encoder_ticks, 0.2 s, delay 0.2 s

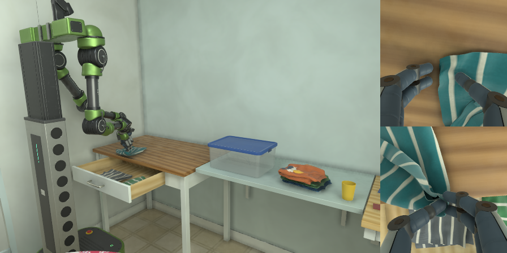R joints -23 -12 100 37 -59 95, 427 -27 852, 33 3 -95, 1 -100 -3, 0, tips 0 -5 141, 12 7 144, -12 7 144. L joints 4 27 45 40 -77 76, 607 195 805, 2 3 -100, 4 -100 -3, 33, tips 0 26 146, 12 -25 147, -12 -24 147. Torso joints 744. Base. Camera -812 -1598 1400, 77 61 -20, 62 -79 -2
1784,1907,3189,2467,1375,3127,0,0,-5,141,12,7,144,-12,7,144,2097,2357,2565,2501,1174,2918,33,0,26,146,12,-25,147,-12,-24,147,744,0,0,2048

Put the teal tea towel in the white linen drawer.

1784,1907,3189,2467,1375,3127,0,0,10,133,12,-7,138,-12,-7,137,2080,2351,2580,2519,1174,2933,32,0,25,145,12,-24,147,-12,-24,147,744,0,0,2048
